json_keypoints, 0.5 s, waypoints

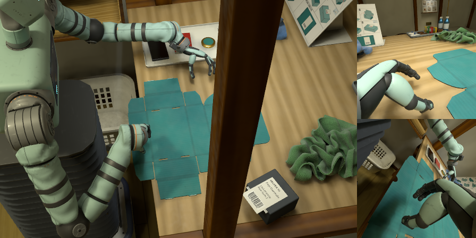R 323 -101 853, 15 -3 -99, 27 96 2, 46, tips 13 12 104, 18 68 105, 3 73 105. L 575 187 842, 5 -66 -75, -100 -4 -3, 60, tips 13 -6 105, 18 -68 106, 4 -90 105. Base. Camera 309 -953 2082, 9 60 -79, 99 -17 -1
{"right": {"points": [304.9, -97.7, 972.0, 314.2, -132.3, 852.9, 332.0, -69.1, 854.0], "thumb": [13.1, 12.1, 104.4], "index": [17.9, 67.9, 105.4], "middle": [3.4, 73.0, 105.2]}, "left": {"points": [569.1, 266.4, 931.7, 534.5, 186.0, 840.3, 614.6, 188.8, 842.7], "thumb": [13.1, -5.9, 104.8], "index": [17.5, -67.8, 105.5], "middle": [3.6, -89.6, 105.2]}, "base": [0.0, 0.0, 0.000]}

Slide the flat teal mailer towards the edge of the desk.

{"right": {"points": [270.7, -68.1, 936.1, 293.0, -100.9, 817.8, 295.9, -32.5, 819.2], "thumb": [12.9, 8.2, 104.6], "index": [17.9, 70.3, 105.4], "middle": [3.4, 69.4, 105.2]}, "left": {"points": [605.2, 280.2, 903.7, 589.8, 176.3, 835.9, 659.1, 189.3, 836.8], "thumb": [13.1, -11.1, 104.8], "index": [17.5, -57.3, 105.6]}, "base": [0.2, 0.2, 0.000]}
